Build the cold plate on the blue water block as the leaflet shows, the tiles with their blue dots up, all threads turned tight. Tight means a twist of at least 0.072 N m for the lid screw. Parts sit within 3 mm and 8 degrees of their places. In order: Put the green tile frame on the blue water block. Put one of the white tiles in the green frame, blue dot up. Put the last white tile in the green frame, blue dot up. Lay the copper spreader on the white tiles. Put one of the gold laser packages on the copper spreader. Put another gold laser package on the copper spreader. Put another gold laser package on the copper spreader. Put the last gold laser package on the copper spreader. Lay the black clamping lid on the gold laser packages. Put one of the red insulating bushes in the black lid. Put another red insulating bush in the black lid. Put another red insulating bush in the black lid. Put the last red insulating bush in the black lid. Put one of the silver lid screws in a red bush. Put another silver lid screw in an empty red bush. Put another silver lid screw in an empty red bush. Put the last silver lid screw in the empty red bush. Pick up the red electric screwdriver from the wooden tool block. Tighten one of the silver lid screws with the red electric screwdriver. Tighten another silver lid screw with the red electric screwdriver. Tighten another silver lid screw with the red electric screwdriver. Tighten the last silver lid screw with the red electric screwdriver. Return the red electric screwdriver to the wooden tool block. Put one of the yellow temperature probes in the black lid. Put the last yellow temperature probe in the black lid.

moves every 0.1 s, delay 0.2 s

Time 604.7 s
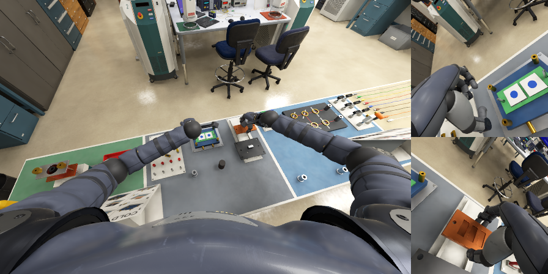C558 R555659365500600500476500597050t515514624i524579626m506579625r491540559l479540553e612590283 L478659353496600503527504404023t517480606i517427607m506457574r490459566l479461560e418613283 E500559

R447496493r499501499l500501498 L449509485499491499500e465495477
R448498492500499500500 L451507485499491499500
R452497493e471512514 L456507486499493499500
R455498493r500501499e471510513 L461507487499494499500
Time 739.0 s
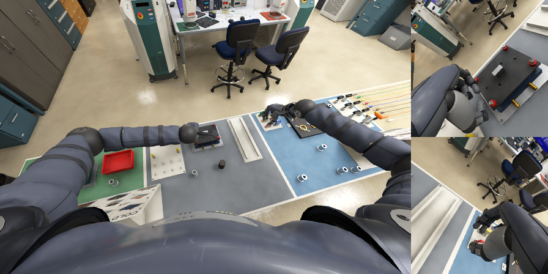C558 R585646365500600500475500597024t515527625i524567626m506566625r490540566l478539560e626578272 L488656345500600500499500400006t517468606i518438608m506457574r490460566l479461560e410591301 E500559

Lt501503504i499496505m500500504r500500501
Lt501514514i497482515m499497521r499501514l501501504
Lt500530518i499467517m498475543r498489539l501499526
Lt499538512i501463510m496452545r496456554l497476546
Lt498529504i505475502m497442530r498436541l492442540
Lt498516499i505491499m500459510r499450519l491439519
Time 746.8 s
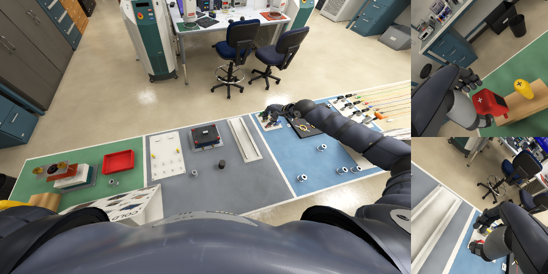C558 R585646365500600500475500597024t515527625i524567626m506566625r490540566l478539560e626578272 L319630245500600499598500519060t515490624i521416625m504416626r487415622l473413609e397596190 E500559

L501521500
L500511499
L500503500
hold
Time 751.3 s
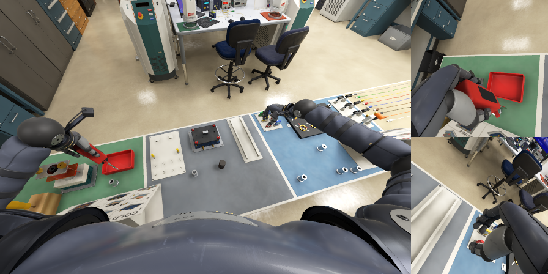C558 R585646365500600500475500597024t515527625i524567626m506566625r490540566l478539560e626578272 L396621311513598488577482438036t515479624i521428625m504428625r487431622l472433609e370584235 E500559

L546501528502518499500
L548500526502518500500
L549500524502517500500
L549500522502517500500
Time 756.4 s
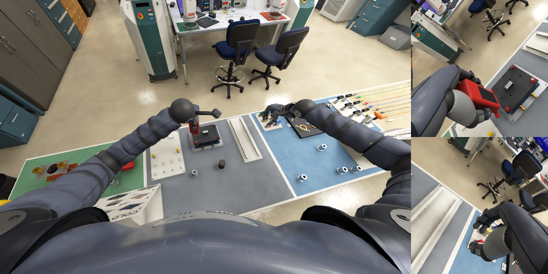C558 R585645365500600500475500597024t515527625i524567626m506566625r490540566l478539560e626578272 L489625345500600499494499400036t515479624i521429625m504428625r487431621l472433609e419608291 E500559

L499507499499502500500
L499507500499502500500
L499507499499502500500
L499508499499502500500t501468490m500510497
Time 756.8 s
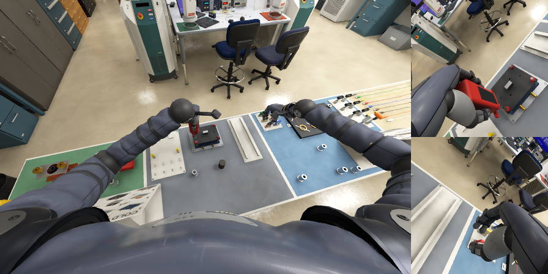C558 R585645365500600500475500597024t515527625i524567626m506566625r490540566l478539560e626578272 L489625344500600499491499400036t513479624i521429625m504428626r487430622l472433609e418608291 E500559

hold
L499507500499502501500
hold
L499508500499502500500
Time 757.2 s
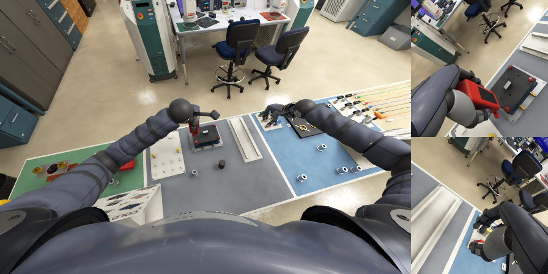C558 R585645365500600500475500597024t515527625i524567626m506566625r490540566l478539560e626578272 L490625345500600499489499401036t513479624i521429625m504428625r487430622l472433609e418608291 E500559

L499507499499502500500t502468490
L499507499499502500500
L499507499499502500500
L499507499499502501500
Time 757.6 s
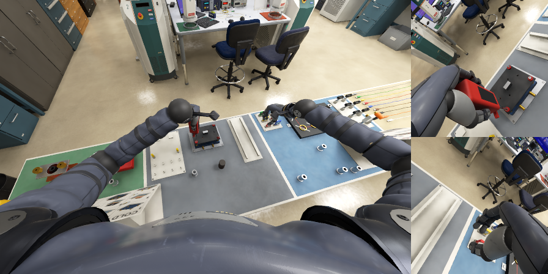C558 R585645365500600500475500597024t515527625i524567626m506566625r490540566l478539560e626578272 L489625344500600499486499401036t514479624i521429625m504428625r487430622l472433609e417608290 E500559

L499507499499502501500
hold
L499507500499502500500
hold
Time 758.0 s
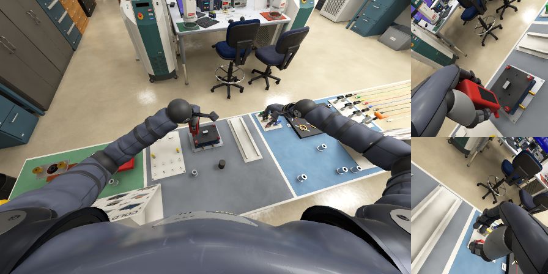C558 R585645365500600500475500597024t515527625i524567626m506566625r490540566l478539560e626578272 L489626344499600499483499401036t514479624i521429625m504428625r487430622l472433609e417607290 E500559

L499507499499502500500
L499507499
L499507499499502501500
L499507500499502501500t503468490
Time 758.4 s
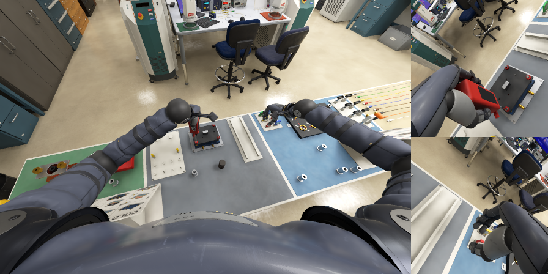C558 R585645365500600500475500597024t515527625i524567626m506566625r490540566l478539560e626578272 L490626344500600499480499402036t514479624i521429625m504428625r487430622l472433609e416607290 E500559

L499507500499502500500
L499507499499502500500
L499507499
L500507499499502500500t493469490i501519495m500507498
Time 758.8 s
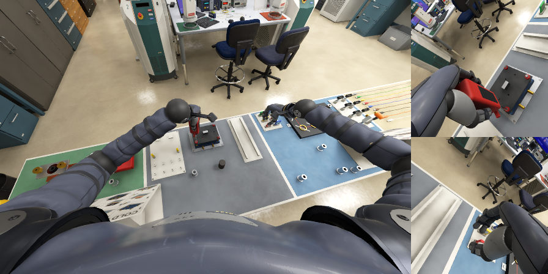C558 R585645365500600500475500597024t515527625i524567626m506566625r490540566l478539560e626578272 L489626344500600499478499402036t520479624i521428625m503429625r487433621l472433609e415607290 E500559

L501507499499503500500t488469490i502520495m501504499r500502500
L501500501500500500500t483470490i502521495
hold
Lt481470489r500502500
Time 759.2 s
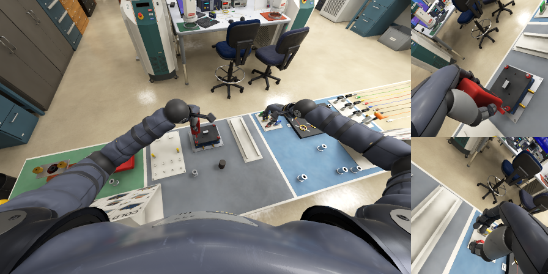C558 R585645365500600500475500597024t515527625i524567626m506566625r490540566l478539560e627578272 L489626344500600499479499402033t528478624i519427625m503432625r488436620l472433609e416607290 E500559

hold
Lt480470489m501505498r500501500
L500500501500502500500t480470489r500499500
L500500501500496500500
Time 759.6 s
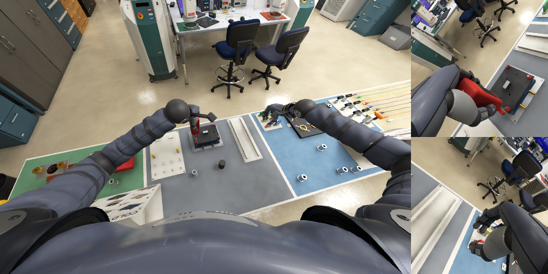C558 R585645365500600500475500597024t515527625i524567626m506566625r490540566l478539560e626578272 L489626344500600499481499402034t526478624i519426626m503431625r488437621l472433609e416607290 E500559

L500500501500490500500
L500501501500487500500t481470489i503522494r500503499
L499501502500486500500
L499501502499485500500i502520495
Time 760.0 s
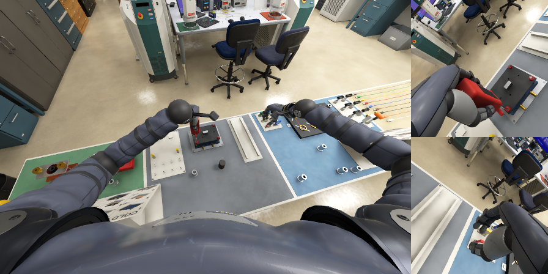C558 R585645365500600500475500597024t515527625i524567626m506566625r490540566l478539560e626578272 L489626344500600499493499400035t521478624i519426626m503430625r488434621l472433609e419609290 E500559

L498501501499485500500i500518496r501506498
L499500501500485500500t488468489i500516496
L499500501500486500500
L499500500500490500500t494468489i500513496
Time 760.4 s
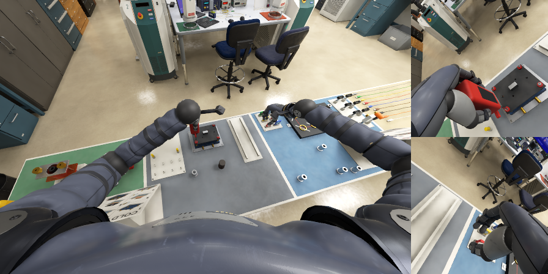C558 R585645365500600500475500597024t515527625i524567626m506566625r490540566l478539560e626578272 L489626345500600499518499402036t512480624i522430625m504429625r487431622l472433609e426611290 E500559

L499498500500494500500t498468490i499512497m500508498r501509497
L500495500500497500500
L500492500t502468491
L500488499
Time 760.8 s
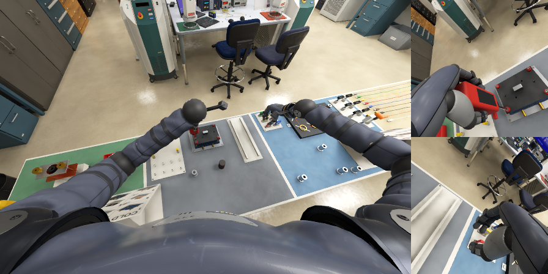C558 R585646365500600500475500597024t515527625i524567626m506566625r490540566l478539560e626578272 L489626345500600499532499405036t507480624i522431625m504428626r487428622l472433609e430611291 E500559

L501487500t505468491r501510497e500493508
L509483508500505500500e500483518
L518480519500510500500t506468491r501509497e500472528
L524485526499515500500e501468529
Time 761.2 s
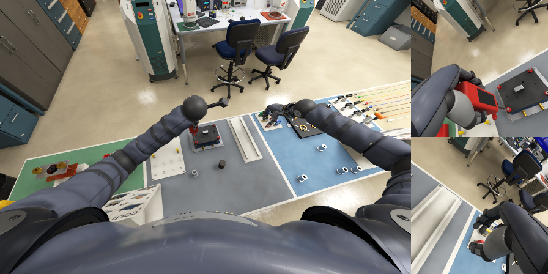C558 R585645365500600500475500597024t515527625i524567626m506566625r490540566l478539560e626578272 L489621346501600499531499405036t507480624i522431625m504428626r487428622l472433609e430607295 E500559

L528493530499518500500t506468491e501468526
L529497530500519500500e506474520
L528498529500519500500t506468490i499513496r500507498e512482514
L527499527500517500500e515487510
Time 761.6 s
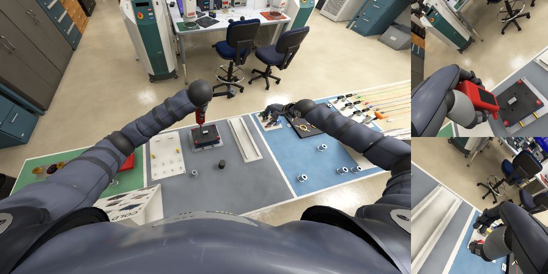C558 R585646365500600500475500597024t515527625i524567626m506566625r490540566l478539560e626578271 L500616357500600498509498400037t511480624i522430625m504428626r488429621l472433609e432594306 E500559

L525501525500515499500e516489509
L522503521500513499500e514492506
L517506517501510500500e512495504
L511509511501506500500t503469491i499516496e508499501
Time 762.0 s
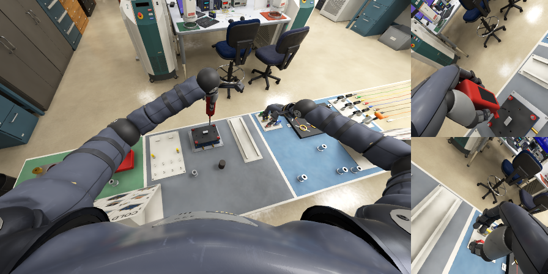C558 R585646365500600500475500597024t515527625i524567626m506566625r490540566l478539560e626578272 L511617369499600497484497401036t513480624i522428625m504428626r487429621l472433609e439589310 E500559

L505511505501503499500e503503498
L502507501
hold
L499499499500500500500
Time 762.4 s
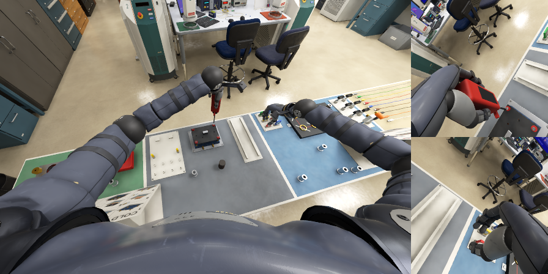C558 R585646365500600500476500597024t515527625i524567626m506566625r490540566l478539560e626578272 L516621373499600497476497403036t514479624i522428625m504428626r487430621l472433609e441589310 E500559

hold
hold
L499501500501500499500
L497504499
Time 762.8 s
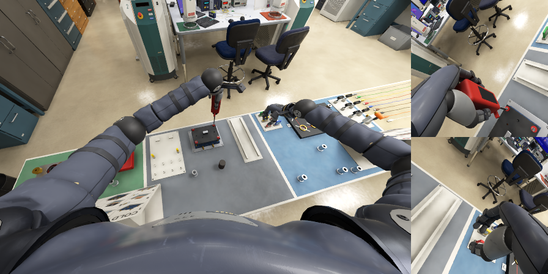C558 R585646365500600500475500597024t515527625i524567626m506566625r490540566l478539560e626578272 L516622373499600497476497403036t514479624i522428625m504428626r487430621l472433609e441589310 E500559

L497505499501500499500
L499505499t504469491
L500506499
L500507500
